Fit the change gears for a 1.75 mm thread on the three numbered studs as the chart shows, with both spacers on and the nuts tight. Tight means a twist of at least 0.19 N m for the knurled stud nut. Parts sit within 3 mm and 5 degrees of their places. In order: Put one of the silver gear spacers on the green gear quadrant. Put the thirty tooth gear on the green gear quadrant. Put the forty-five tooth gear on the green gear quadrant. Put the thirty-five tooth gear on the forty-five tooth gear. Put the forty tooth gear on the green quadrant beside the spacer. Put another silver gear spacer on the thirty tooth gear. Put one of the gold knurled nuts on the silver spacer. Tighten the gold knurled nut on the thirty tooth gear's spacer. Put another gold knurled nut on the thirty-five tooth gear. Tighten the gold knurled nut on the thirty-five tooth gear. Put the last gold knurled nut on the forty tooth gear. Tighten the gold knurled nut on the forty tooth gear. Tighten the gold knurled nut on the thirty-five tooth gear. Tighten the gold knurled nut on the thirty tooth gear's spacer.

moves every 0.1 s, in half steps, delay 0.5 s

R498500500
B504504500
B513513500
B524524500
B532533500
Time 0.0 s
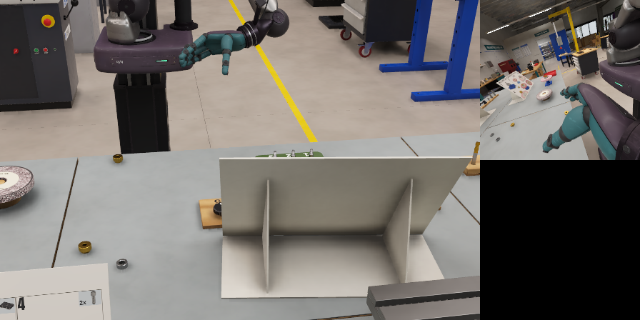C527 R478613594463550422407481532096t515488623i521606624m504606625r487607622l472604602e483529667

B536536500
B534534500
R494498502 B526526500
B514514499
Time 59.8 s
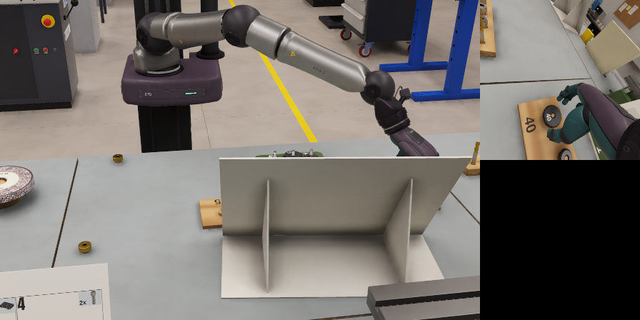C527 R601663532499600500580500440062t515508625i524585625m506585625r490540566l479539559e502587588

hold
hold
Rt500512500i500488500m500488501
hold
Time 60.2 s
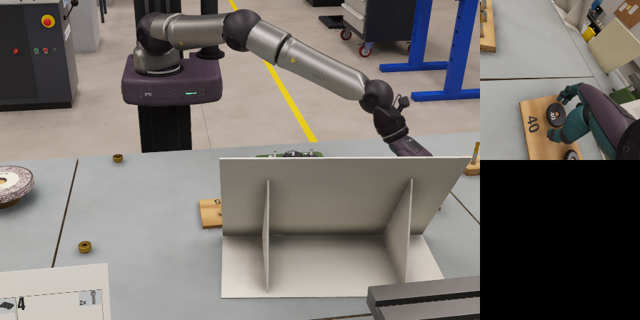C527 R601667532500600500580500440062t515508625i524585625m506585625r490540566l479539559e503589587

Rt500501500i500499500m501500500
Rt500505499i499500500m500499499r500500499
Rt501513498i499496499m500496498r500500497l500500497
Rt501519497i499491499m500491498l501500497
Rt501516497r500500497
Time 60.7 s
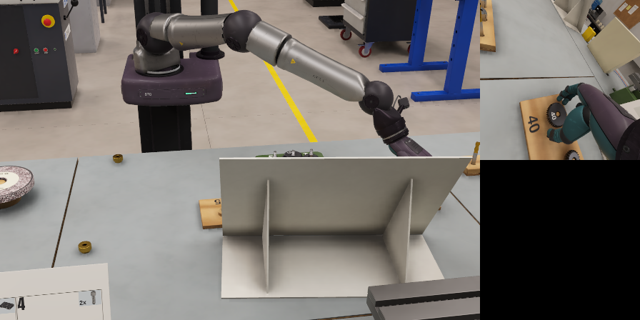C527 R601668532500600500580500440058t515510625i524583625m506583625r490540566l479539559e503590587

Rt501517497i499490499m500490498r500500497l501501498
Rl501500498
Rr500500497l500500498
Rr500500497l500500498
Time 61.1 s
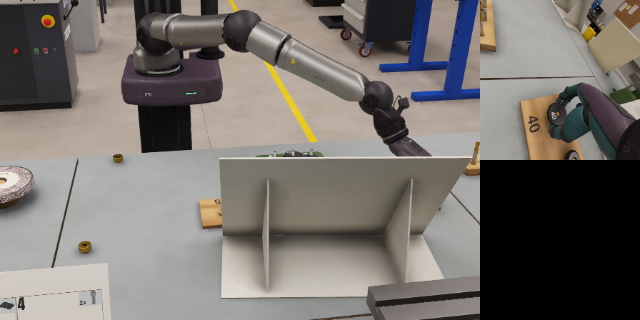C527 R601668532500600500580500440048t515516624i523579626m506579625r490540565l479539559e503590587

hold
Rt500517497r500501497l500501498
hold
R496494502
R496482502r499501499l500501499
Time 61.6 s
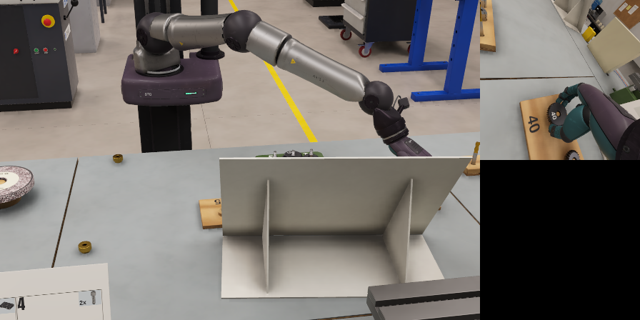C527 R601668532500600500580500440046t515517624i523577625m506578625r490540561l479540555e503590587

R496464502
R492442506492502490500
R481426511485504479500r500502499
R459422524477506471500
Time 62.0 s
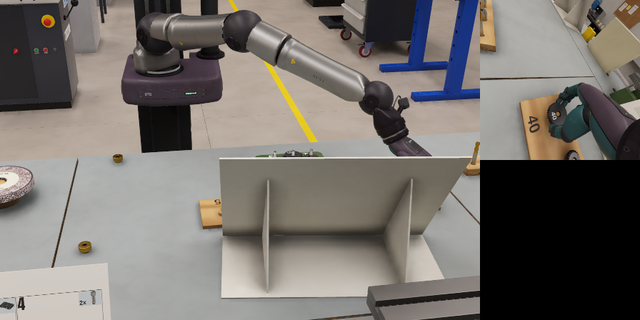C527 R601668532500600500580500440046t515517624i523577625m506578625r491541557l479541552e503590587

R436428535473508469500
R422448542477508471500
R416466544483508477500
R416478538487508481500
